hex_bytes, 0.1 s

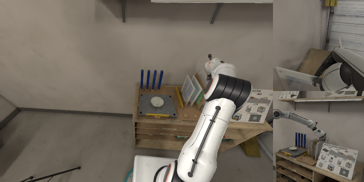R 653 548 717, 5 85 52, 99 1 -12, 0, tips 23 56 176, 24 76 178, 9 64 89, -14 61 79, -31 60 72. Base. Camera 821, 0 70 72, 100 0 0

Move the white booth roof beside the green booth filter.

7F77F9810800800800FFF800800800800800800800800800800800800800800800800800800
